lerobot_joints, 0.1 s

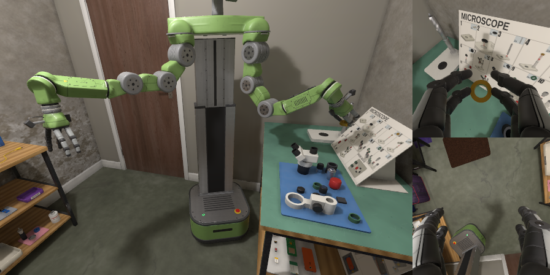R joints 58 44 38 20 146 123 -153, 432 -698 997, 15 3 -99, -58 -81 -11, 126, tips 18 -74 147, 18 74 147, -18 74 147, -18 -74 147. L joints 34 -3 38 88 90 125 -90, 352 597 1012, -22 72 -66, 98 17 -14, 31, tips 18 24 146, 18 -24 147, -18 -26 147, -18 26 147. Torso joints 738. Base. Camera 1175 -187 1348, -90 9 -42, 11 99 -3
{"right_j1.pos": 58.3, "right_j2.pos": 44.1, "right_j3.pos": 38.1, "right_j4.pos": 20.1, "right_j5.pos": 145.6, "right_j6.pos": 122.7, "right_j7.pos": -153.4, "right_grip.pos": 100, "right_thumb_x.pos": 18.4, "right_thumb_y.pos": -73.8, "right_thumb_z.pos": 146.7, "right_index_x.pos": 18.4, "right_index_y.pos": 73.6, "right_index_z.pos": 146.7, "right_middle_x.pos": -18.4, "right_middle_y.pos": 73.6, "right_middle_z.pos": 146.7, "right_ring_x.pos": -18.4, "right_ring_y.pos": -73.6, "right_ring_z.pos": 146.7, "left_j1.pos": 34.1, "left_j2.pos": -3.0, "left_j3.pos": 38.2, "left_j4.pos": 88.2, "left_j5.pos": 89.6, "left_j6.pos": 124.5, "left_j7.pos": -89.9, "left_grip.pos": 25, "left_thumb_x.pos": 18.4, "left_thumb_y.pos": 23.6, "left_thumb_z.pos": 146.5, "left_index_x.pos": 18.4, "left_index_y.pos": -23.6, "left_index_z.pos": 146.8, "left_middle_x.pos": -18.4, "left_middle_y.pos": -25.7, "left_middle_z.pos": 147.0, "left_ring_x.pos": -18.4, "left_ring_y.pos": 26.1, "left_ring_z.pos": 147.0, "t1.pos": 738.4, "forward.pos": 0.0, "left.pos": 0.0, "turn_left.pos": 0.0}

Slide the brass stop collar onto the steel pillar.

{"right_j1.pos": 58.3, "right_j2.pos": 44.1, "right_j3.pos": 38.1, "right_j4.pos": 20.1, "right_j5.pos": 145.6, "right_j6.pos": 122.7, "right_j7.pos": -153.4, "right_grip.pos": 100, "right_thumb_x.pos": 18.4, "right_thumb_y.pos": -73.8, "right_thumb_z.pos": 146.7, "right_index_x.pos": 18.4, "right_index_y.pos": 73.6, "right_index_z.pos": 146.7, "right_middle_x.pos": -18.4, "right_middle_y.pos": 73.6, "right_middle_z.pos": 146.7, "right_ring_x.pos": -18.4, "right_ring_y.pos": -73.6, "right_ring_z.pos": 146.7, "left_j1.pos": 43.6, "left_j2.pos": -2.3, "left_j3.pos": 39.3, "left_j4.pos": 89.0, "left_j5.pos": 95.3, "left_j6.pos": 122.4, "left_j7.pos": -94.0, "left_grip.pos": 25, "left_thumb_x.pos": 18.4, "left_thumb_y.pos": 24.0, "left_thumb_z.pos": 146.8, "left_index_x.pos": 18.4, "left_index_y.pos": -23.8, "left_index_z.pos": 146.9, "left_middle_x.pos": -18.4, "left_middle_y.pos": -11.2, "left_middle_z.pos": 142.5, "left_ring_x.pos": -18.4, "left_ring_y.pos": 10.1, "left_ring_z.pos": 142.0, "t1.pos": 738.4, "forward.pos": 0.0, "left.pos": 0.0, "turn_left.pos": 0.0}
